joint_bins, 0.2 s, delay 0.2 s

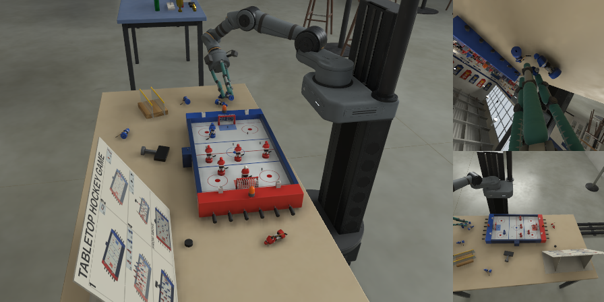R joints 74 -30 74 56 -11 121 -103, 421 -244 40, -12 82 -56, 8 -56 -83, 29. Torso joints 704. Base. Camera 723 1248 739, -16 -82 -55, -98 19 1

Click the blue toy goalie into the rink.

127 129 128 127 127 130 128 48 128 128 128 128
